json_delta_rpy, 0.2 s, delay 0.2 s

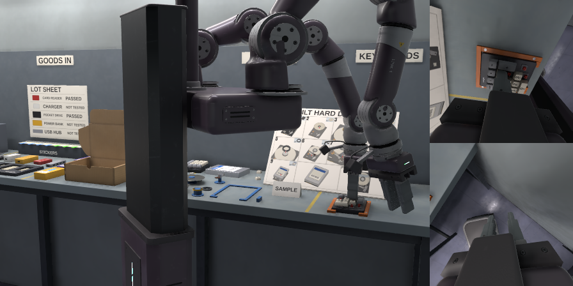R 338 -287 947, 30 -10 -95, -3 -100 9, 28. L 463 -9 888, -1 0 -100, -76 -65 0, 0. Base. Camera -491 -983 1245, 45 88 -15, 89 -46 0

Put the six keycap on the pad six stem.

{"right": {"position": {"x": -2.2, "y": 0.4, "z": 0.9}, "rotation": {"roll": 0.0, "pitch": -0.1, "yaw": 0.0}}, "left": {"position": {"x": -35.4, "y": 29.5, "z": 18.5}, "rotation": {"roll": -3.9, "pitch": -9.1, "yaw": 0.3}, "grip": 0.36}, "base": {"forward": 0.4, "left": -0.1, "turn_left": 0.0}}
